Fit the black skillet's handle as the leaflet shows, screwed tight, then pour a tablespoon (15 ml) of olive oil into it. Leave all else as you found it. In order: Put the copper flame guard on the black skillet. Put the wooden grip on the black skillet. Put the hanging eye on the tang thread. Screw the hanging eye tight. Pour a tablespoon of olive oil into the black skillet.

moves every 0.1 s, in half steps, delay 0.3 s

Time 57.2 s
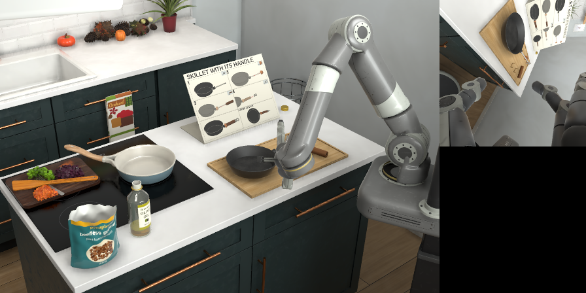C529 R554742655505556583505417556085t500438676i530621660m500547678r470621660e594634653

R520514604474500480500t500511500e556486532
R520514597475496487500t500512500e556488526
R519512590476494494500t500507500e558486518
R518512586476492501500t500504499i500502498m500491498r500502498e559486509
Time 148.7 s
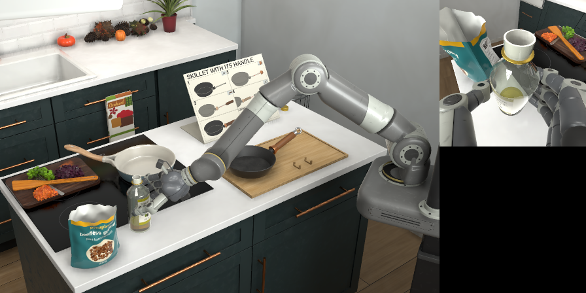C529 R436767634414552498498501600064t500456676i530539678m500543678r470543678e563662645

R586496584468528508500
R586496584468528510500
R587496582468528510500
R587496582468528510500
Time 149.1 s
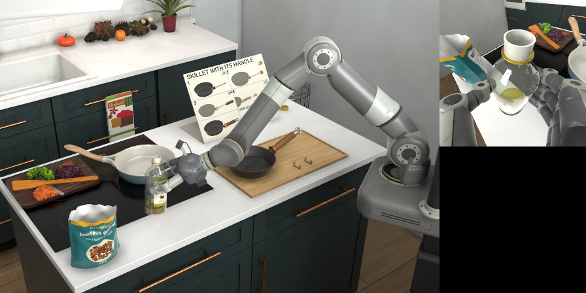C529 R451759648412548504515519597064t500456676i530539678m500543678r470543678e573651653

R586496584467526512500e547484554
R586496584468526515500
R585496581468526515500
R585496583468524515500
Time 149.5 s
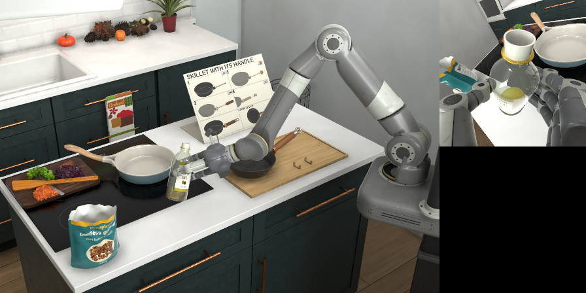C529 R470758667410543512532544584064t500456676i530539678m500543678r470543678e584646667

R578496578467522517500
R569500568466518518500
R550504551467510521500
R534506538468504524500
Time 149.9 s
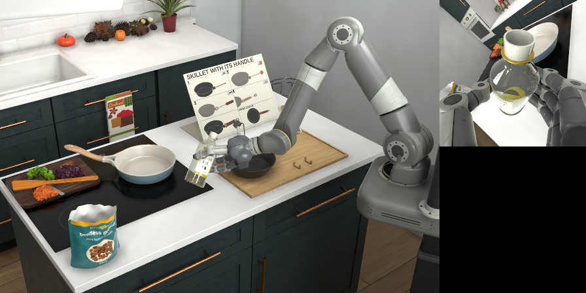C529 R489757685409537519540566563064t500456676i530539678m500543678r470543678e595643679

R523510527471502523500
R517510522474500522500e540560586
R514508519476500520500e551570591
R516506520476500520500e556572584
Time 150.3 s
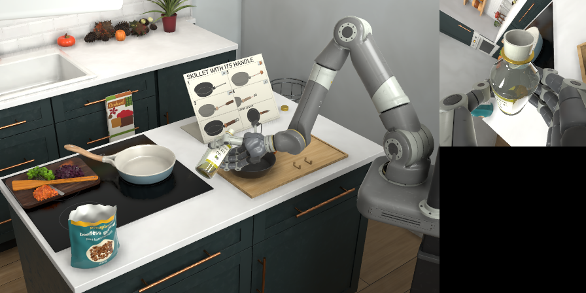C529 R499757696406527518532586540064t500456676i530539678m500543678r470543678e604648694

R513506516477498519500e556574573
R512506514480498516500e556572562
R512506512483500515500e555574555
R510506513485500515500e551574549
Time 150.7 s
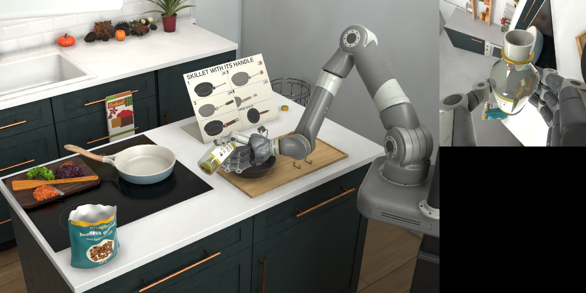C529 R502759700402516515519596523064t500456676i530539678m500543678r470543678e614662713

R508504512486500514500e543564537
R507504509487500510500e539554527
R507504505490498509500e535546521
R507502505490498509500e528540516
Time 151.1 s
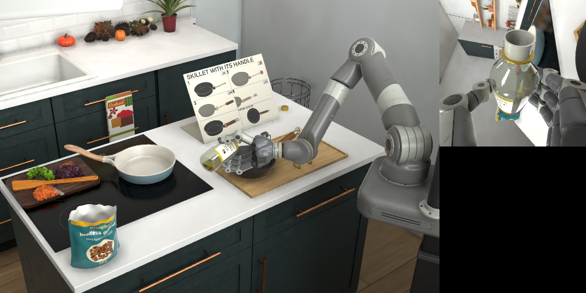C529 R504760703401507513508599510064t500456676i530539678m500543678r470543678e626678725

Re516524509
hold
hold
hold
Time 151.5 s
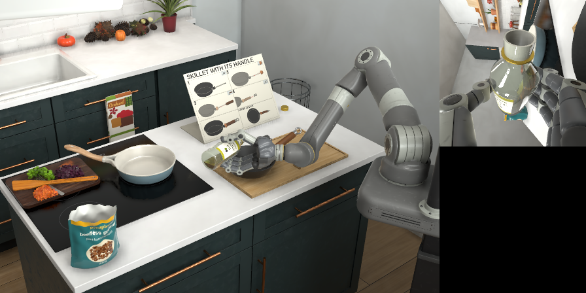C529 R506761704401501513502600501064t500456676i530539678m500543678r470543678e634688730

hold
R500500500
hold
hold
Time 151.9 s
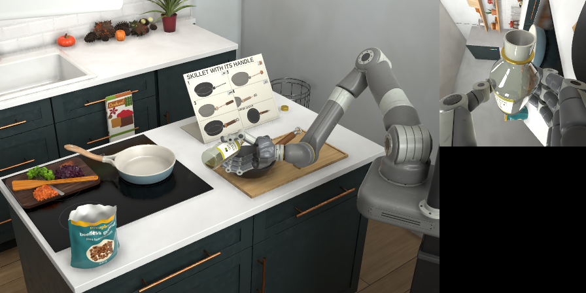C529 R506761704401501512501600502064t500456676i530539678m500543678r470543678e634689730

hold
hold
hold
hold
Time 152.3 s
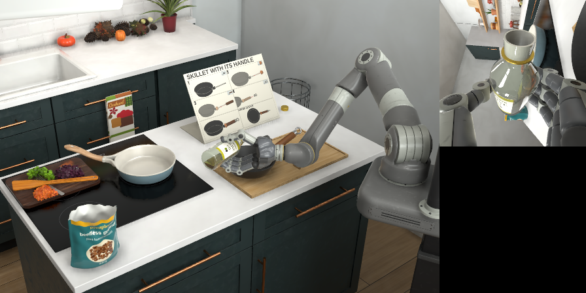C529 R506761704401501512501600502064t500456676i530539678m500543678r470543678e634689730

hold
hold
hold
hold
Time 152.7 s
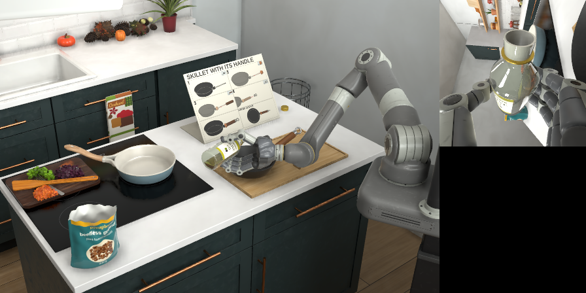C529 R506761704401501512502600502064t500456676i530539678m500543678r470543678e634689730

hold
R503498499497500503500e513516505
R504496500492498508500e526530511
R506498502490498509500e528540512
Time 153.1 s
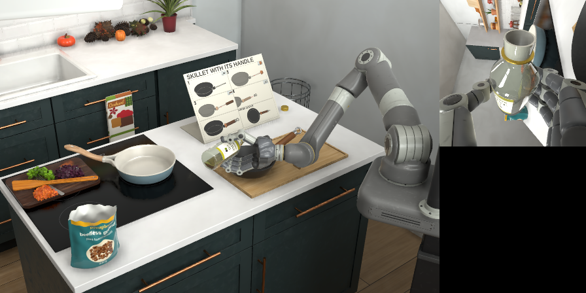C529 R506761704401501512502600502064t500456676i530539678m500543678r470543678e634689730

R503500503488500508500e528548512
R502500501490500509500
R504502502490500509500e527548509
R502502501492498508500e527546507
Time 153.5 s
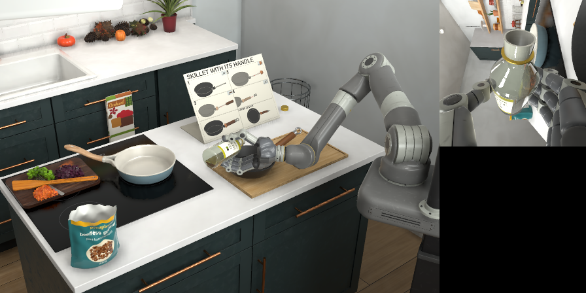C529 R506760705401497512497600496064t500456676i530539678m500543678r470543678e638695732

R501500503496498505500
Re508512501
hold
hold
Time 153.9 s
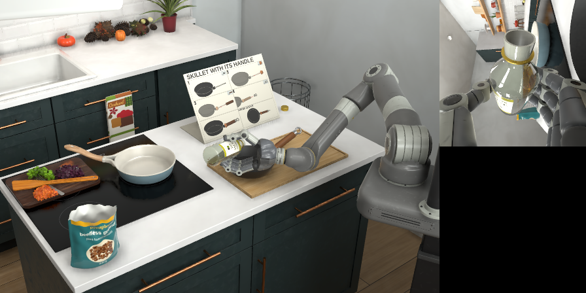C529 R507761705401492512491599489064t500456676i530539678m500543678r470543678e644705734

hold
hold
hold
hold
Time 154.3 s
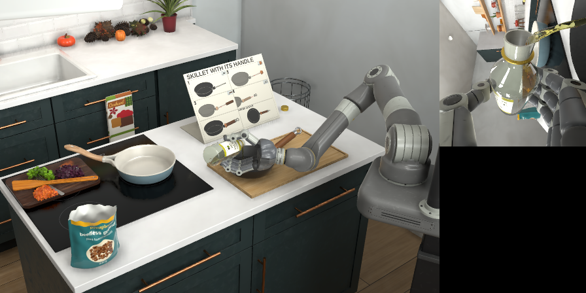C529 R507761705401492511491599488064t500456676i530539678m500543678r470543678e645707734

hold
hold
hold
R499498497503502497500e502496501
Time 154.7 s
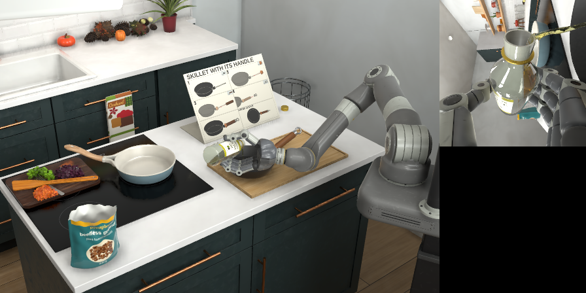C529 R507761705401492511491599488064t500456676i530539678m500543678r470543678e645707734

R499498497509502493500e503492499
R499496497513500490500e512490498
R498496499514500488500e510486498
R498496499511500489500e505484498
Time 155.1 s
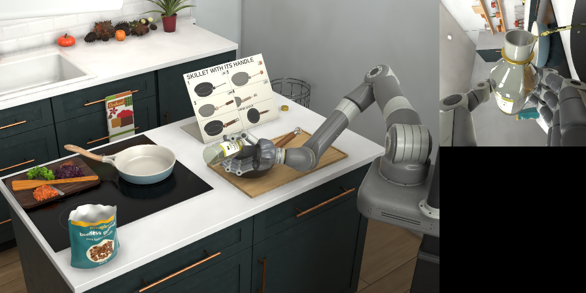C529 R506760705401494512492599491064t500456676i530539678m500543678r470543678e645707734

R497496497509498493500e507492499
R499498497506500496500
hold
hold
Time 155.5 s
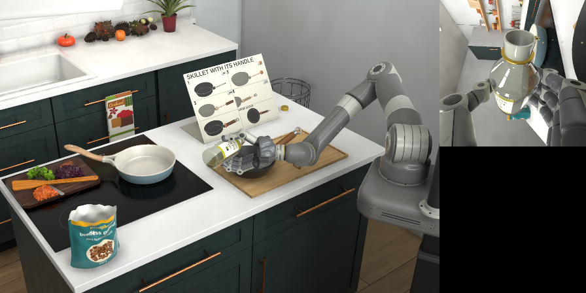C529 R506760704401500512500600500064t500456676i530539678m500543678r470543678e647704734

hold
hold
hold
hold
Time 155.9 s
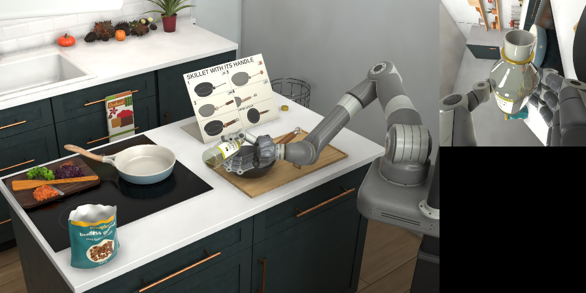C529 R506760704401501512501600502064t500456676i530539678m500543678r470543678e647703734

hold
hold
hold
hold
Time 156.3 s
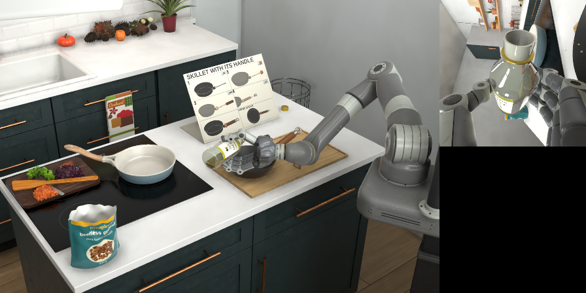C529 R506760704401501512501600502064t500456676i530539678m500543678r470543678e647703734

hold
hold
hold
R502502501497500503500
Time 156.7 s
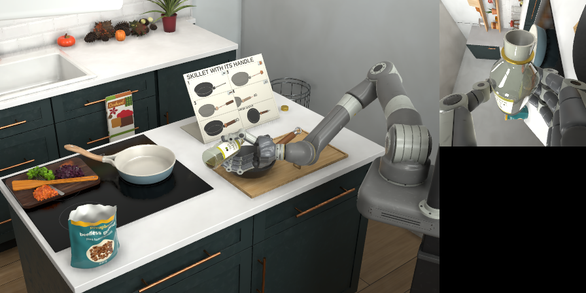C529 R506760704401501512501600502064t500456676i530539678m500543678r470543678e647703734

R502502501493500506500
R502502501491500507500
R502502501490498509500e521546502
R502502501490498509500e528558501
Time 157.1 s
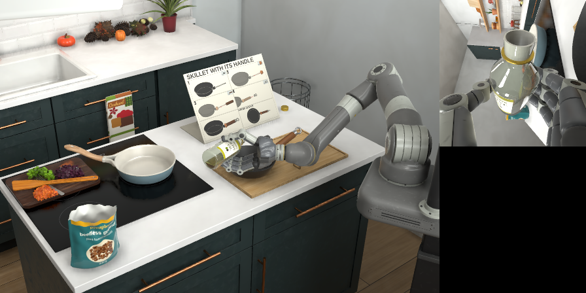C529 R506760704401500512500600500064t500456676i530539678m500543678r470543678e647705734

R502502501491500507500
R501502503493500506500
R502502501496500505500e507522499
Re507516499
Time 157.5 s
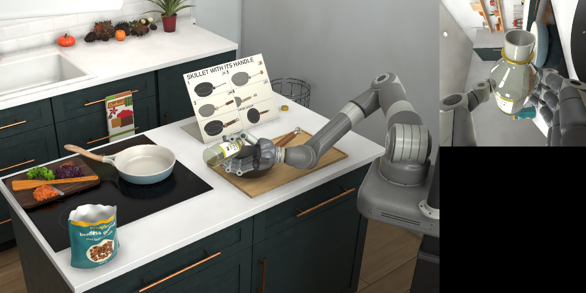C529 R506761705401495511494599492064t500456676i530539678m500543678r470543678e652714734

hold
hold
hold
R498498499504500495500
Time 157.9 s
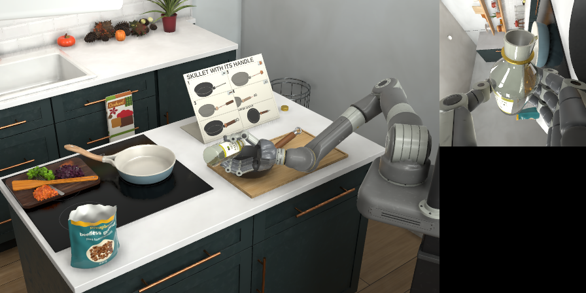C529 R507761705401492512491599490064t500456676i530539678m500543678r470543678e654719734

R498496499508500492500
R497496497510500491500
R497496497513500490500
R499496497513500490500
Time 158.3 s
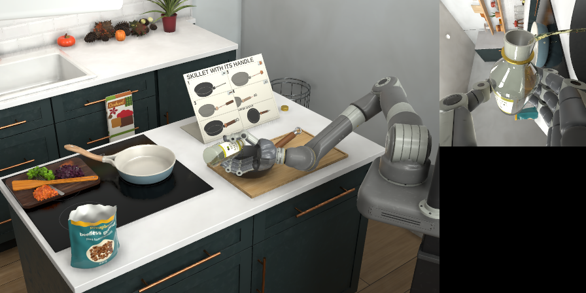C529 R507761705401494512493599492064t500456676i530539678m500543678r470543678e653718734

R501496498509500493500
R501498498504500495500
hold
hold
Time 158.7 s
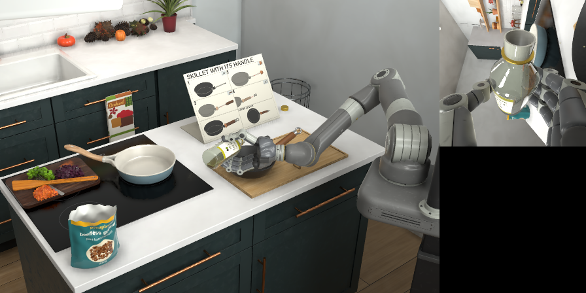C529 R506760704401500511500600501064t500456676i530539678m500543678r470543678e651710734

hold
hold
hold
hold
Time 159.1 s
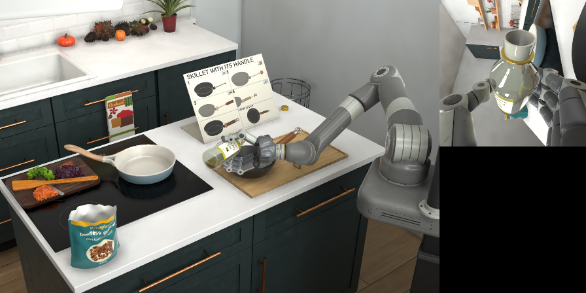C529 R506760704401501511502600502064t500456676i530539678m500543678r470543678e650708734

hold
hold
hold
hold
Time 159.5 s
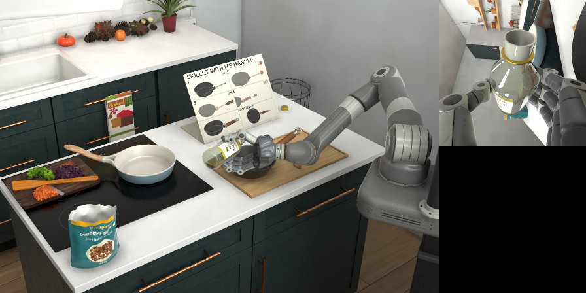C529 R506760704401501511502600502064t500456676i530539678m500543678r470543678e650708734

hold
hold
hold
R498498499503500499500
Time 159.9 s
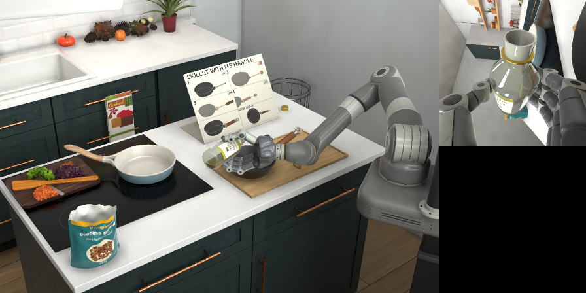C529 R506760704401501511502600502064t500456676i530539678m500543678r470543678e650708734

R494496493510500491500
R489494485520500484500
R482490475529500477500e438402483
R478488474536500472500e424380468
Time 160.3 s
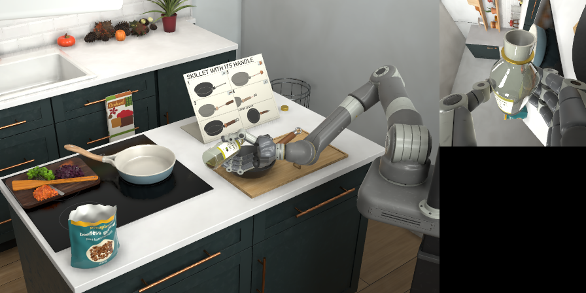C529 R506760704401503512503600504064t500456676i530539678m500543678r470543678e650707734

R478488474536500470500e420378454
R477490471536500470500e418382442
R474488468536500470500e415388428
R470490464538498472500e414396416
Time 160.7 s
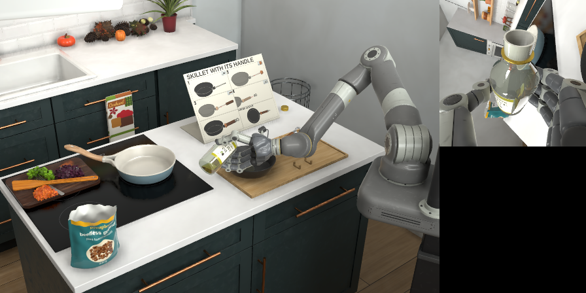C529 R502758699402518513521594527064t500456676i530539678m500543678r470543678e638687730

R454494450539494475500e407418416
R436496436538488477500e405442417
R422502426534482480500e406462420
R416504420533478483500
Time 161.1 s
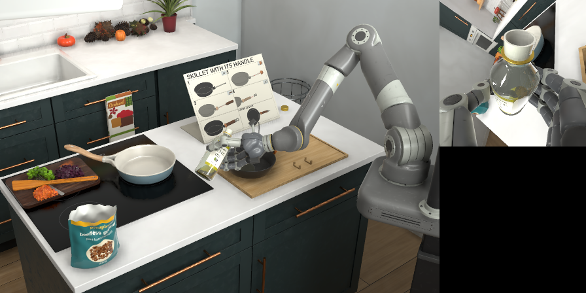C529 R496757692408533519538576553064t500456676i530539678m500543678r470543678e620663715

R417506418532476485500
R417506418530474486500
R420504421529476488500
R423504425529476488500
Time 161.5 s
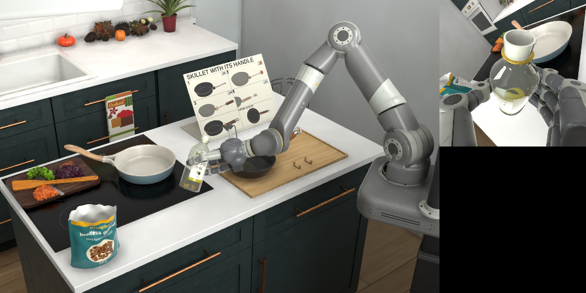C529 R478758675410541516537553576064t500456676i530539678m500543678r470543678e599655698

R428506429526476489500
R434506436524478490500
R438506442523480492500
R441504443522480494500
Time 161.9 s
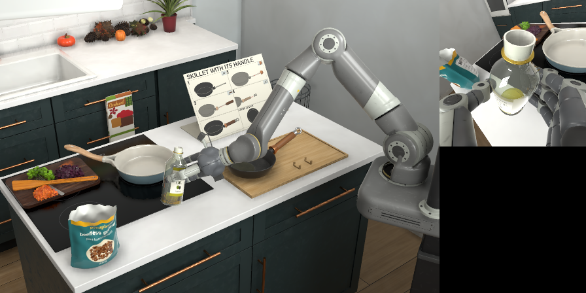C529 R461759657412546509525530592064t500456676i530539678m500543678r470543678e584655683

R446504447519482495500
R450504453518484494500
R457508458515484495500
R462512462514486497500
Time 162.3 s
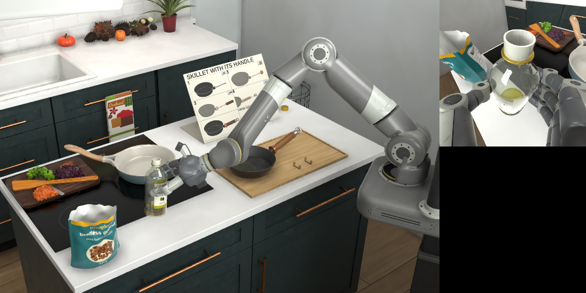C529 R447761644413550503510512599064t500456676i530539678m500543678r470543678e574657670

R471524475512490498500
R481532483507494499500
R492534492
R498532499
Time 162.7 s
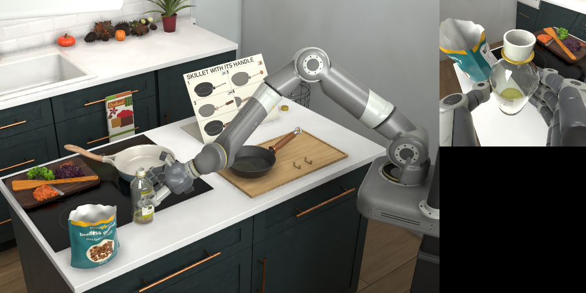C529 R437763634415552499499500600064t500456676i530539678m500543678r470543678e567661660

R500528500500500500500
R500522500
R501510498
R502502501
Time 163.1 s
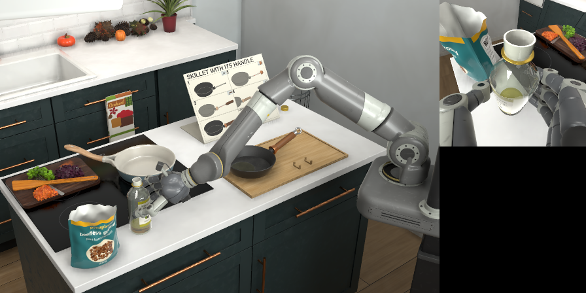C529 R435771633415553499498498600064t500456676i530539678m500543678r470543678e563667659

hold
hold
hold
hold
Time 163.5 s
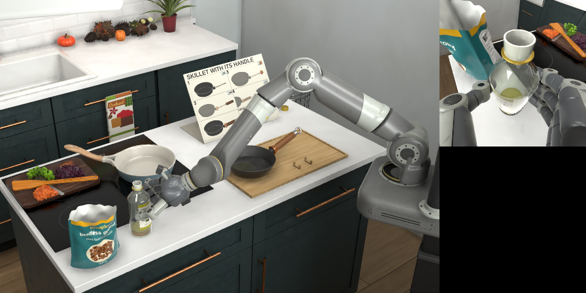C529 R435773633415553499498498600064t500456676i530539678m500543678r470543678e561669659

hold
hold
Rt500512498i500495499m500492499r500493499
Rt500501500i500499500m500499500r500499500
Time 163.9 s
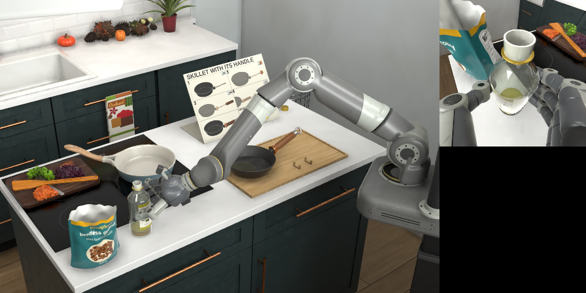C529 R435773633415553499498498600064t500456676i530539678m500543678r470543678e561669659

Rt500499500i500502500m500502500r500502500
Rt500498500i500503500m500503500r500503500
Rt500497500i500504500m500504500r500504500
Rt500492500i500511500m500508500r500508500
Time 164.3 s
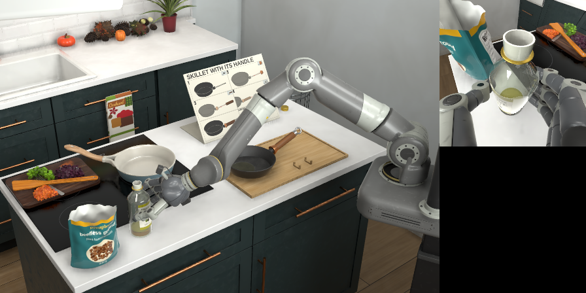C529 R435773633415553499498498600066t500455676i530540678m500544678r470544678e561669659

Rt500484500i500518500m500515500r500515500
Rt500480500i500521500m500518500r500518500
Rt500485500m500513500
hold
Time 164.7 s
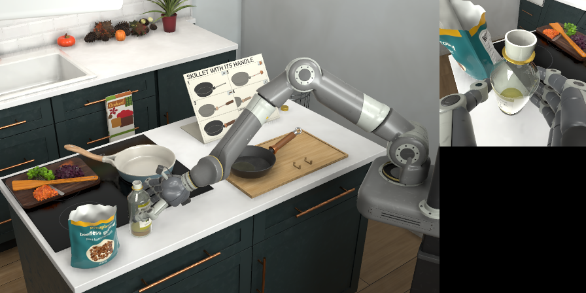C529 R435773633415553499498498600077t500450676i530547678m500550678r470550678e561669659

hold
hold
hold
hold
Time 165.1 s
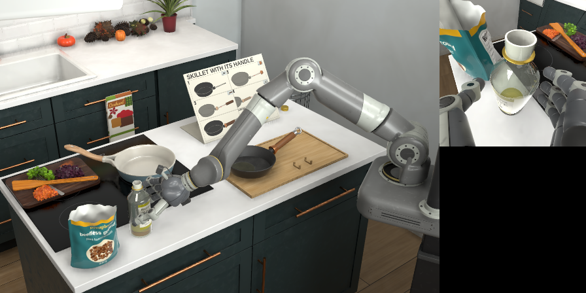C529 R435773633415553499498498600109t500433676i530565678m500565678r470565678e561669659

R509498499
R524494499
R543488501
R559480503
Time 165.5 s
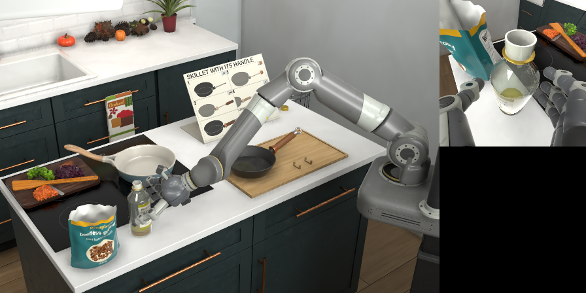C529 R435773633415553499498498600109t500433676i530565678m500566678r470566678e561669659

R570474503
R571464501
R569458501
R565452499
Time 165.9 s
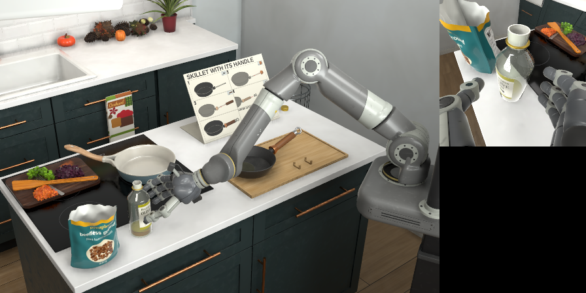C529 R446770633415552499498498600109t500433676i530565678m500566678r470566678e566663662

R562450502
R558452500
R549458501
R541464500
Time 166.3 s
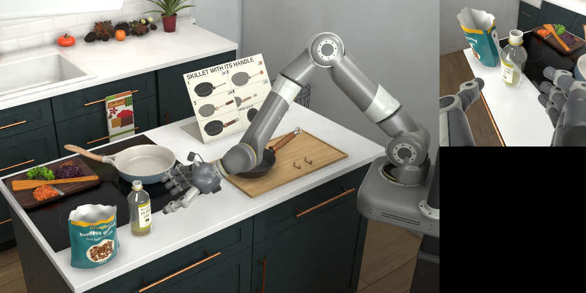C529 R461760633415552499498498600110t500433676i530565678m500566678r470566678e577651663

R529476499
R513490501
hold
hold
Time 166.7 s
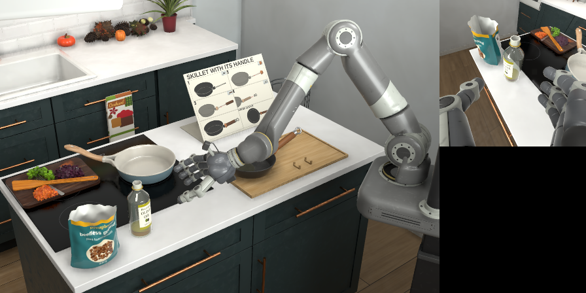C529 R472751633415552499498498600110t500433676i530565678m500566678r470566678e588640661

hold
hold
hold
hold
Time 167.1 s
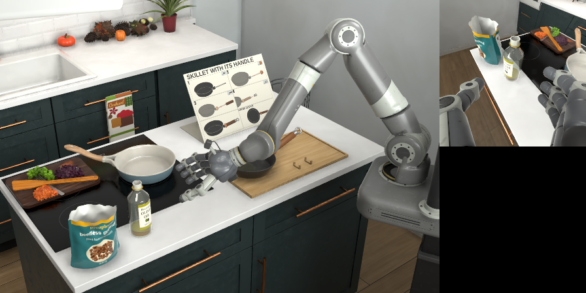C529 R473751633415553499498498600110t500433676i530565678m500566678r470566678e590639661

hold
hold
hold
hold
